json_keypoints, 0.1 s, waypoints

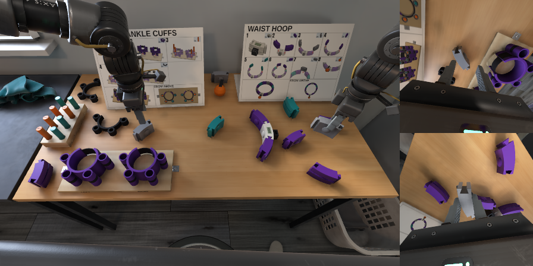R 529 -417 126, 0 0 -100, -82 57 0, 27. L 542 211 129, 0 0 -100, -98 -17 0, 47. Head 2 54. Camera 124 3 611, 59 2 -81, 4 -100 0
{"right": {"points": [530.0, -416.3, 246.1, 548.7, -430.0, 126.0, 510.0, -403.4, 126.1]}, "left": {"points": [541.8, 210.6, 249.2, 508.9, 205.0, 129.1, 575.2, 216.7, 129.3]}, "head": [0.037, 0.945]}

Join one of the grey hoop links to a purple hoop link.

{"right": {"points": [572.9, -338.6, 246.5, 581.3, -344.1, 126.5, 565.0, -332.6, 126.5]}, "left": {"points": [541.4, 210.6, 249.4, 508.5, 204.9, 129.3, 574.8, 216.6, 129.5]}}
